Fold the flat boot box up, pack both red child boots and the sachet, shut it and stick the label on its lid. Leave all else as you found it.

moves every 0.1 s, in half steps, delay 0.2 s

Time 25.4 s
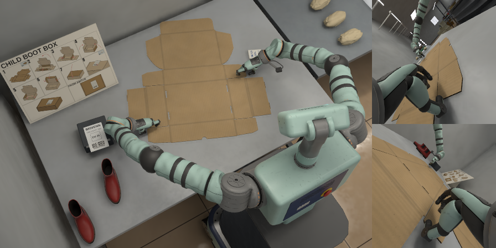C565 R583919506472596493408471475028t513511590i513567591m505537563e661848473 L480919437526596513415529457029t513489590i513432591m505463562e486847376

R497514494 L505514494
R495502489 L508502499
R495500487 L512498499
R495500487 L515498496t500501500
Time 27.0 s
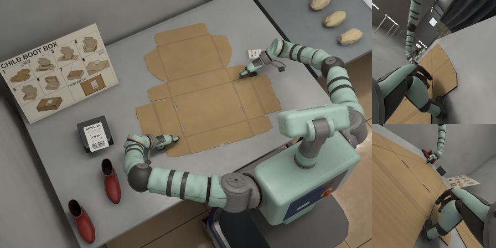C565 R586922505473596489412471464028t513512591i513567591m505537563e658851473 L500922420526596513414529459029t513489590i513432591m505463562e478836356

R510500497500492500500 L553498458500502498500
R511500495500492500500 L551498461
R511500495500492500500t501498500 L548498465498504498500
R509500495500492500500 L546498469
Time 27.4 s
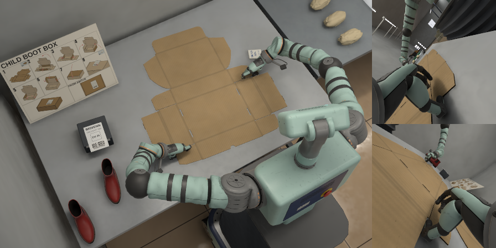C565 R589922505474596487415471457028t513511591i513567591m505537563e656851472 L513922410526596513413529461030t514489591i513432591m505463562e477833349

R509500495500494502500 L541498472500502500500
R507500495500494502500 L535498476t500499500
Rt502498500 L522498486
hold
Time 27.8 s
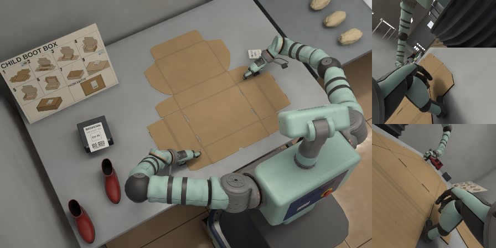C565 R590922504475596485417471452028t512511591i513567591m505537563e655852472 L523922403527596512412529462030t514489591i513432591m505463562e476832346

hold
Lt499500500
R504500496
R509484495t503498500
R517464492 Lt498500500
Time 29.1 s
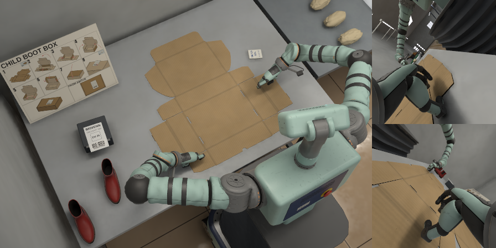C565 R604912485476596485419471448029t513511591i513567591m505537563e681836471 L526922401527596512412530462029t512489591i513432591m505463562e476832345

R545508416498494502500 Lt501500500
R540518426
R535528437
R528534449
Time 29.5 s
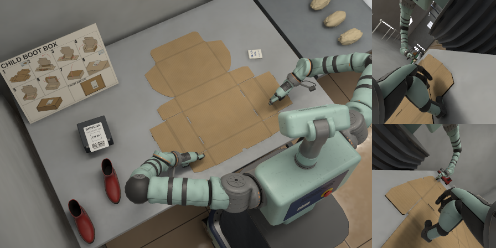C565 R615913465476596484421471445029t513511591i513567591m505537563e694832465 L526922401527596512412530462029t512489591i513432591m505463562e476832345

R518524466500498498500
R508508485
hold
R500498500
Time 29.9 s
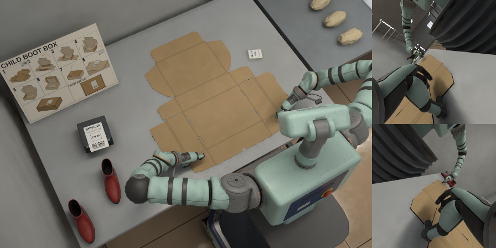C565 R621919455476596483422471445029t513511591i513567591m505537563e698834462 L526922401527596512412529462029t513489591i513432591m505463562e476832346

hold
R500506498500500502500 L501498494
R500518496 L503498490
R499518494 L507498495
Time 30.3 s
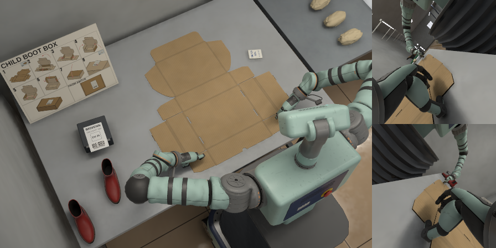C565 R621919454477596483422471444029t513511591i513567591m505537563e698834462 L526922401527596512412529462029t513489591i513432591m505463562e476832346

R493506493 L508498501
R491502493 L510500503
R493500493 L508498503
R494498495498500504500 L506496501500500496500t500500499
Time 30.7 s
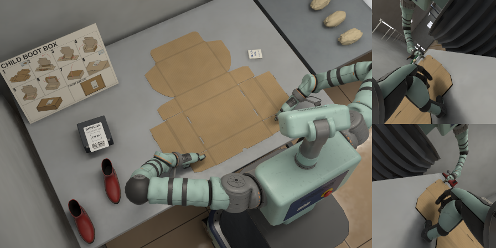C565 R621922453476596483422471444029t513511591i513567591m505537563e697837462 L527922400527596512412529462029t513489591i513432591m505463562e476832345

R496492496495500506500t500502499 L504490500503500492500t500499499
R496484496493500509500 L504482500505500490500t499498499
R496476496493500513500t499504499 L504474498506500487500
R496468496490500517500 L506468499508500483500t498497499
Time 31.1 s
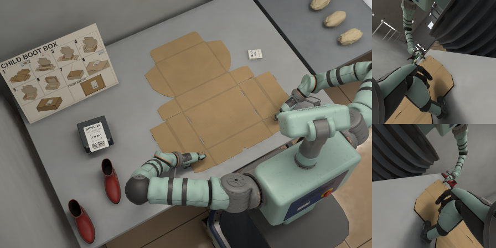C565 R620922453475595482422469445031t514509591i513567591m505537563e698837462 L527922401529595513413531462031t514491591i513432591m505463562e476832345

R494460495488500519500t498505498 L508462501510500479500
R491456493486500521500 L511456505511502475500t498496498
R485454490483500524500t497505498 L515454508511502473500
R475452485486500519500 L525454513508500479500t498495498
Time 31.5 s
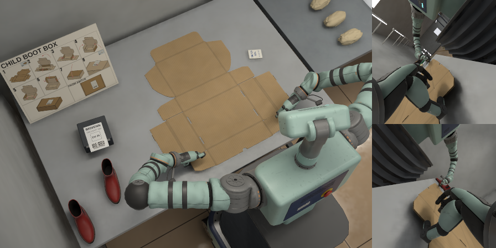C565 R620915453465590476426457448030t514509591i513567591m505537563e701837460 L527915401539590518417543464031t514491591i513432591m505463562e476832340

R466454478493498511500 L534454518505500489500
R456460475 L544460523
R449466472 L551464528
R441478467498500500500t499498500 L559476531t499502500
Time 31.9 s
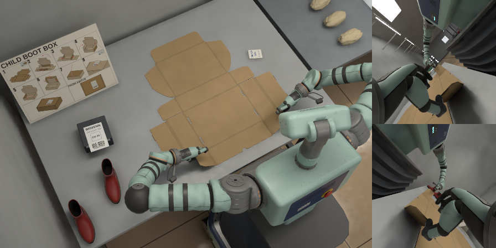C565 R616904450454583469432445452026t513514590i513568591m505537563e702835459 L532904403551583523424555467027t513487590i513432591m505463562e476831338

R435492465 L563492535500500500500t499503501
R435508465500500498500t500494502 L563508535498500502500t500506501
R437518467502500496500t501492502 L563518533498500504500t500508501
R445518468507500495500t501495501 L559518529497500508500t501505501
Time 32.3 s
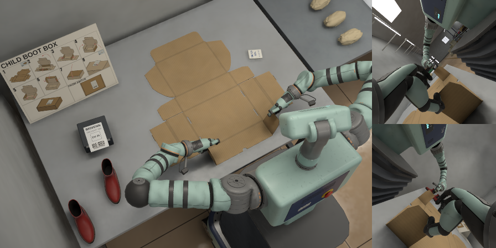C565 R606899445455583468432445452021t512519588i513568591m505537563e698836462 L542898409551583523424556467022t512482588i513432591m505463562e476831344

R451524466507500491500 L554522524497500512500
R455530469509500489500 L550530522496500514500t501502500
R457534473509500487500t501499500 L546536521494500513500
R464538478509500487500t501500500 L538540518494500513500t501500500
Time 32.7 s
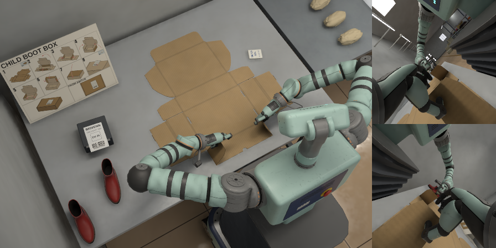C565 R591905437459587471429450450030t512510591i513568591m505537563e686841468 L556904417546587520420550465031t512491591i513432591m505463562e478836357

R474540483509500489500 L527540513496500514500t501499500
R481534488 L519534508497500510500
R489524493502500496500t500501500 L514524504t500498499
R500506498500500500500 L502504500
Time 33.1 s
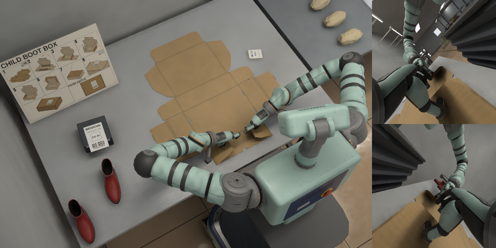C565 R584914433468592477425460447030t513509591i513568591m505537563e672842473 L564914421537592516416540464031t513491591i513432591m505463562e482839370

R507484509500502504500t500501499 L488482499502500496500
R515462524497502506500t500501499 L472464499503500494500
R524448539495500506500 L453450503503500492500
R526448557 L439448509502498496500
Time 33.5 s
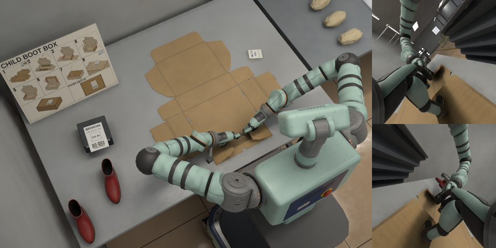C565 R583916433468592478425461447029t513510591i513568591m505537563e671844473 L564915422536592516416539464029t513489590i513432591m505463562e483840371

R524458571500500500500 L428458518500498502500
R521476583502504496500 L419476527498496504500
R516492588503506494500 L416492533498494504500
R514504592503510494500 L415504537497492506500
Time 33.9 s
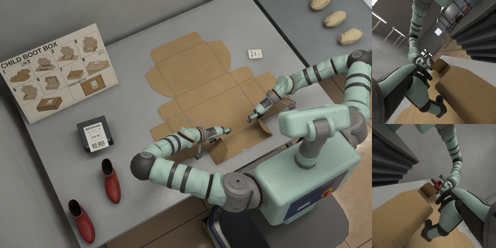C565 R587906443466591476426458448028t513511590i513568591m505537563e680836471 L553906424538591517417542464029t513489590i513432591m505463562e480831364

R512512594505512494500e487498505 L415512541497488508500
R510516594505512494500 L415516543497488508500
R510516594505512492500 L415516541497488506500
R512516594505512492500 L415516541497488506500e509508527
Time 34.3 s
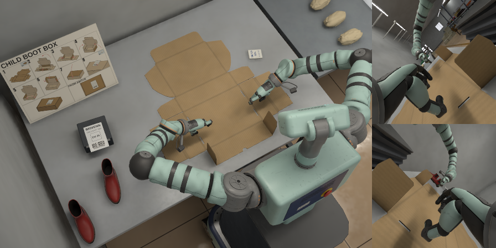C565 R591906466468593480421462452028t513511590i513568591m505537563e680834471 L531906433533593517418538457029t513489590i513432591m505463562e479828364

R512514592505512494500 L415514541497488508500e511510531
R509516587505510494500 L423514544497490508500
R505518583505510494500 L429518543497490506500
R498520572 L441522540500492504500
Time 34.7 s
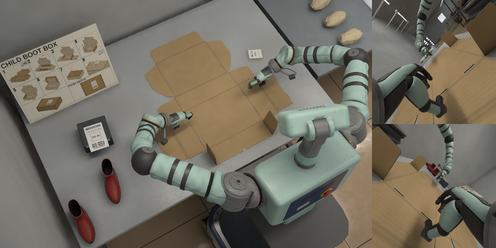C565 R593910488471594485415467459028t513511590i513568591m505537563e675836473 L512910442528594518420533449029t513489590i513432591m505463562e481830369

R489524559502504498500 L455524539
R484526551 L466526538500498502500
R483526546 L470526539
R487518531 L481518526
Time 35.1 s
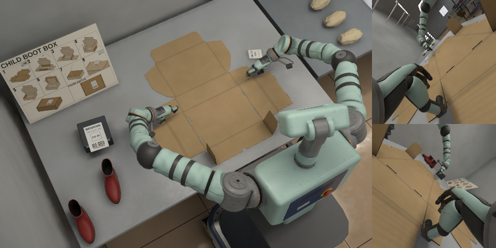C565 R592915504473595487412470462028t513511590i513568591m505537563e664843474 L498915451525595517422531445029t513489590i513432591m505463562e485838377

L495506510
hold
R503496494
hold
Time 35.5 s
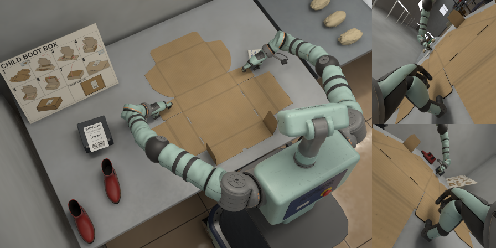C565 R590920512473595488412470462028t513511590i513568591m505537563e653850473 L493920457525595517422530445029t513489590i513432591m505463562e491846384

hold
R499506494 L504508498
R497518492 L508520497500500502500
R495516491 L510516499
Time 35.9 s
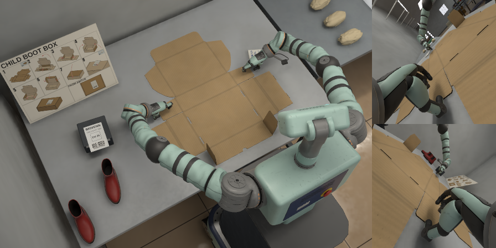C565 R590920512473596488412470462028t513511590i513568591m505537563e653850473 L493919457524595517422530445029t513489590i513432591m505463562e491846384

R493504491 L512504501
R491502489t500499500 L512500501t500501500
R493500491 L510500503
R495498493500498502500 L508496501500500496500
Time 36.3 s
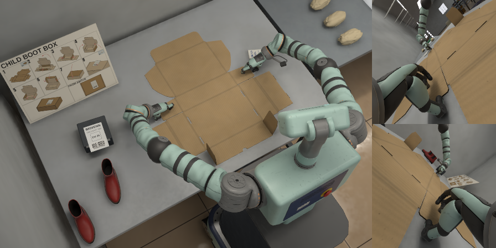C565 R589922511473596488412471462028t513512590i513568591m505537563e651852472 L494922458523596517422529445029t513489590i513432591m505463562e492848385

R495492493497500506500 L506490501503500494500t500499500
R497482494495500511500 L504482498507500491500
R499474494494500515500t500502500 L506474497509500487500t500497499
R497466494494500517500t500503499 L506466497510500485500
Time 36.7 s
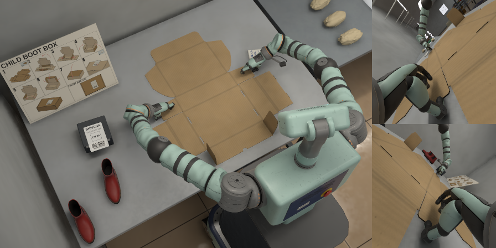C565 R588922510472595488412470462030t513509591i513568591m505537563e652852472 L495922458525595518422530445031t513491591i513432591m505463562e492848385

R495460491492500521500 L510460499512500481500t500496499
R491454489489500525500t500504499 L514454502515500477500
R485452486489500525500t500504499 L517452506517502478500
R476450481492498521500 L527452511512502481500t501496499
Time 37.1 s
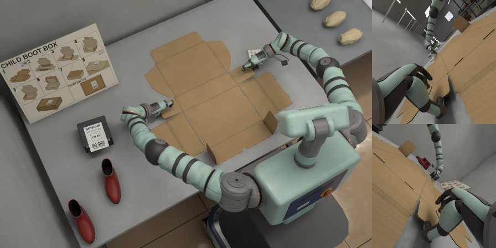C565 R588917511463591484416459464031t513509591i513568591m505537563e654852472 L495917458533592524426540447031t513491591i513432591m505463562e490847382

R466452476494498513500t501504499 L536454516507500487500
R457458473t501503499 L546460521t500497499
R447464470498500502500 L553466526500500498500
R441478465498500500500 L561478531t501501500e508478519
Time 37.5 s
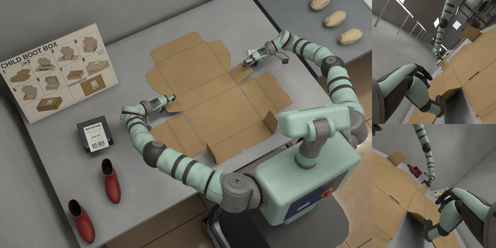C565 R584905508449583479424445467027t512512590i513568591m505537563e658849473 L500904460545583533432555452028t513487590i513432591m505463562e488845380

R436494463500500498500t502498501 L565492533498502500500t501503501
R436510463500500496500t502496501 L567510533498502502500t501505501
R437524465500500496500t502492502 L563524533498500504500t501508502
R441520467503500494500t501495501 L557520532495500508500t501505501
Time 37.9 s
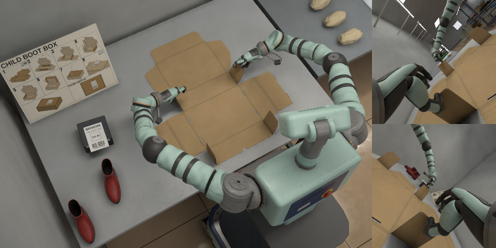C565 R574898502449583479423445467022t512517589i513568591m505537563e657845474 L510898466545583533432555451023t512483589i513432591m505463562e489839383

R449520466505500490500t500496501 L556520524493500511500
R457526467507500487500 L552528520493500511500t500502500
R459534471507500487500 L546534519493500511500
R464538478506500487500 L538538518493500513500
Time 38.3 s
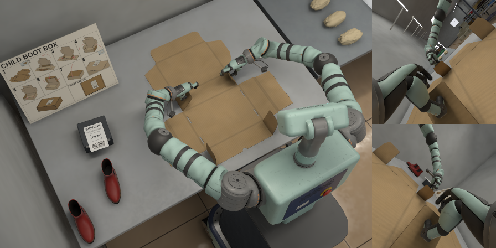C565 R559905495454587480420450466029t514510591i513568591m505537563e649847474 L524905474540587528429549449031t514490591i513432591m505463562e494840390

R472540483506500487500t500501500 L529540515493500511500t499500500
R481534488 L519534508495498508500t499499500
R489524491502500496500t499502499 L514526502
R501504492500500500500 L505504494t500498499
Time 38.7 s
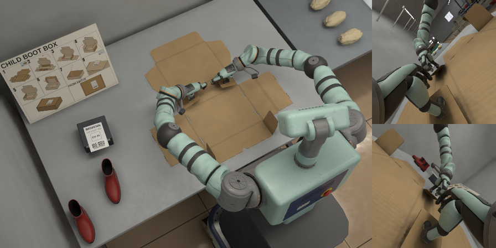C565 R552912490463591484416459464031t514509591i513568591m505537563e640849472 L531912478533591523425540447031t514491591i513432591m505463562e501844397

R513484495500500504500 L495480487504500498500
R531462495497500506500t500501500e537474514 L485460470505500494500
R549448493497500506500 L479446451505500494500
R560448486 L473446437502502496500
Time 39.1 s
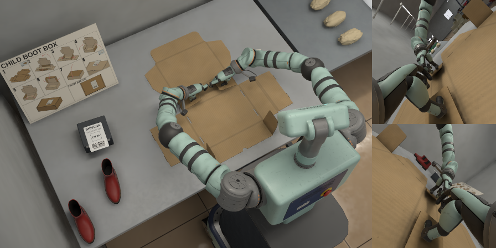C565 R551916489465592485416461463028t513511591i513568591m505537563e639850471 L533916479531592522425538446030t513489591i513432591m505463562e501845397

R563456477500500496500 L468456424498502500500
R550476463505498489500 L461476419496502504500
R532496451508496481500 L453492418495504506500
R510512443509494473500 L445504417495506506500
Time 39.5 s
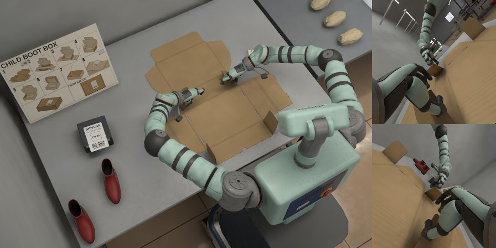C565 R563906486463592485416460464028t513512591i513568591m505537563e655840475 L527905466533591524426541447029t513488590i513432591m505463562e489835384

R497520437511494469500 L438510419496508504500
R493526435513494469500 L438514421496508504500e482488458
R493528437513494471500 L438514419495506506500
R497534449511494475500 L440512419495506506500
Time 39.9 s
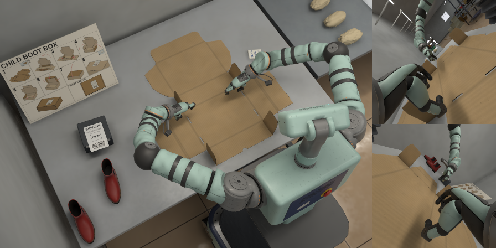C565 R567908475480598491412478458028t513512591i513568591m505537563e653829476 L515906448530593521422537449029t513488590i513432591m505463562e482830371

R500540466508496483500 L442512421495508506500
R500538480505498490500 L445518430495506506500
R501530492 L454524441495504506500
R502518498 L466534458498504504500
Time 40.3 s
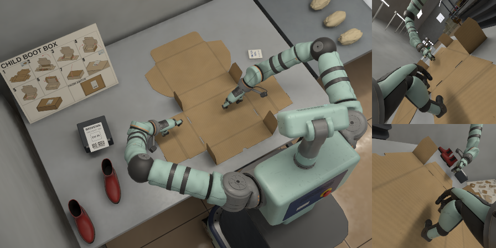C565 R567917464498600499411498454028t513512591i513568591m505537563e639822474 L502909430527595517419532452029t513488590i513432591m505463562e478827360

L478544478
L491534489
L498512496
hold
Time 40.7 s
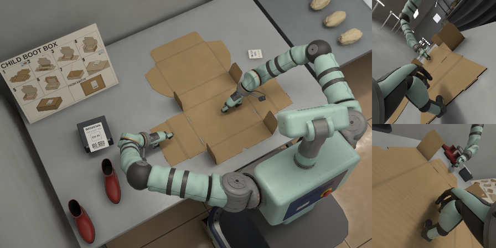C565 R567922463500600500411500454028t513512591i513568591m505537563e636825473 L494917421526595515417530453029t513488590i513432591m505463562e478831357

hold
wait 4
R504496500
hold
hold
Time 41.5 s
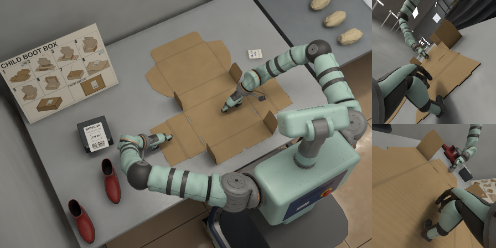C565 R566922463500600500411500454028t513512591i513568591m505537563e636825473 L493919420525596515417529453029t513488590i513432591m505463562e478833357

R502504498 L504510500
R502512498 L506520503
R502514500 L511514505
R502512500 L517502508498500502500
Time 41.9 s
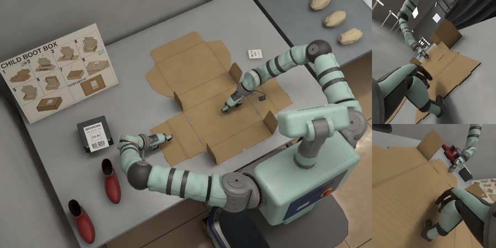C565 R567922463500600500411500454028t513512591i513568591m505537563e637825474 L493921420525596515417529453029t513488590i513432591m505463562e478834357

R502510500t499499500 L517498506t500501500
L515498508500500498500
L511494505503500494500
L508488503503500492500t500497500
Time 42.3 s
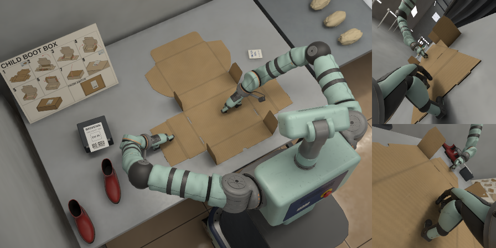C565 R567924464500600501411500454028t513511590i513567591m505537563e636827473 L495922421524596514416528453031t512490591i513432591m505463562e478835359

Ri499502501 L508482503505500489500
L508476503507502487500t500496499
L510472505510502483500t500495498
L511468505510500481500
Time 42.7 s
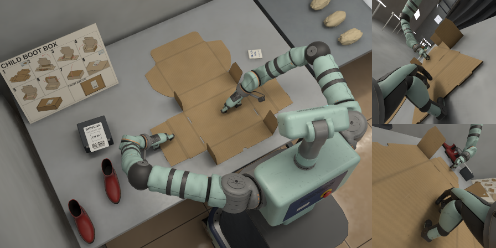C565 R567924464500600501411501454028t513511590i513567591m505537563e636827473 L495921422529594517418533453032t513492592i513432591m505463562e478835358

L513464506510500479500t499494498
Ri499503501 L517462508513500477500
Ri499503502 L523462513510500481500t499495498
L527464513506500487500
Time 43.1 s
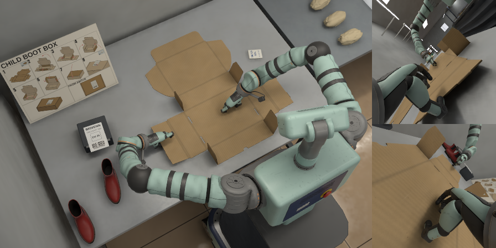C565 R567924464500600501411501454028t513510590i513567591m505537563e636827473 L496914422540588523423547457030t514490591i513432591m505463562e478836356

L532464516t498497499e499488506
Rt501501500 L534464518e501476510
Ri499504502 L536456520500502500500t499500500e500472502
L534446518t500503501e499472494
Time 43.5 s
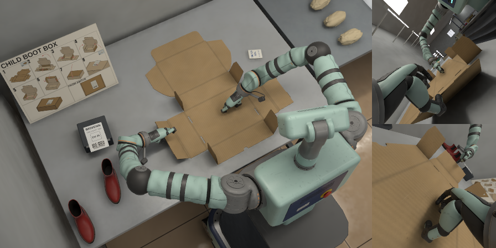C565 R567924464500600501411500454028t512510591i513567591m505537563e636827474 L499907424548583528428555459026t513486590i513432591m505463562e477834354

L536444518500500500500e500466496
L542444523t501503501
L549448528500500502500
L557452530
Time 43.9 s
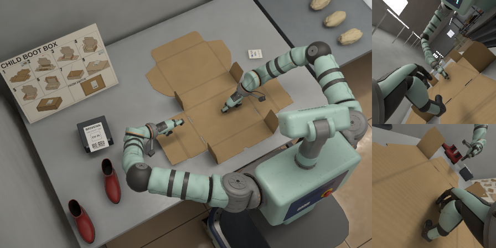C565 R567924464500600500411500454028t513511590i513568591m505537563e637827473 L508896429548583527427555459028t512487590i513432591m505463562e477827354

L563460533498500502500
L565468533498500502500
L569478536498500504500
L570488538497500508500
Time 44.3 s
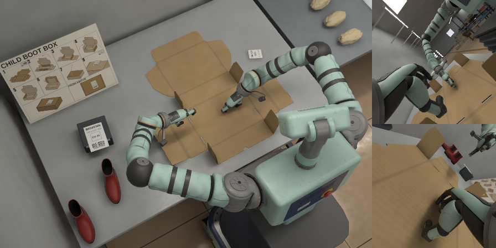C565 R567924464500600500411500454028t513511590i513568591m505537563e637827473 L520886436547584526426554459029t513489591i513432591m505463562e478821357

Rt502500500 L570498538497500508500
L563504533495500508500
L527500513495500510500
R500508496 L489490493495500511500
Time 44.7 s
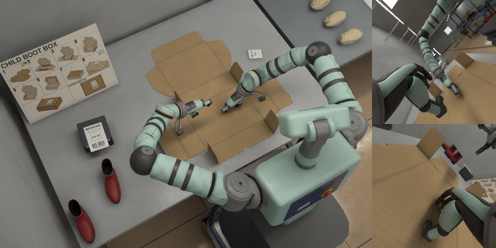C565 R567924464500600500411500454028t513511590i513568591m505537563e636827473 L533884443543587524424550458029t513489591i513432591m505463562e481819366

R500494496t502499500 L476476479492500517500
R504478498 L480466478487500525500
R517458506500500502500t500499500 L505472492483500528500
R538448516497500506500t498500500i500498499 L533490512483498530500
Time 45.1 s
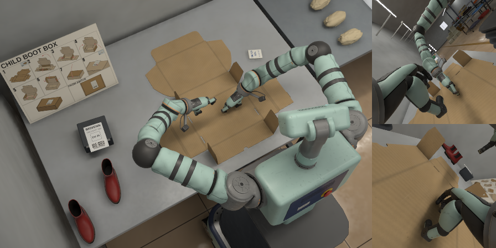C565 R567923464500600500411500454029t514511590i513569592m505537563e637827473 L536882444534592519420539455029t513489591i513432591m505463562e483812368

R565460529495500510500 L551520532482496532500
R584478541493498511500t499500500 L555546544483496530500
R593490546493498511500i500499499 L546566539487496523500
R595492549493498513500 L531578526492498515500
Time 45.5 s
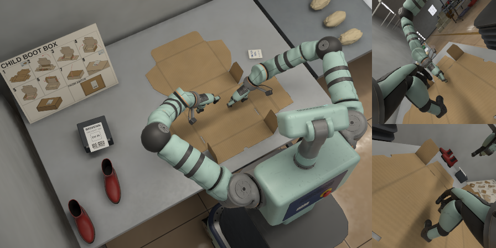C565 R572915467497600499411497454030t513511591i513570593m505537563e648821475 L538880445516598509415518451029t513489591i513432591m505463562e493798379

R593490546493498513500 L515590510497500508500
R592490544493498513500 L504598500
R592492544493498511500 L500598496
R592494544493498511500 L500590496
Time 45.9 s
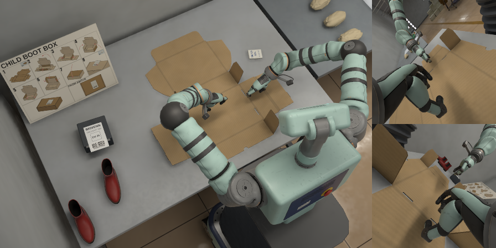C565 R592913478487599493413485453029t513511591i513568591m505537563e671826474 L546896452500600499414500448029t513489591i513432591m505463562e504803395

R582502541495498511500 L500568498
R569512534495498510500 L500544498
R548530521 L498520496
R525542511500500502500
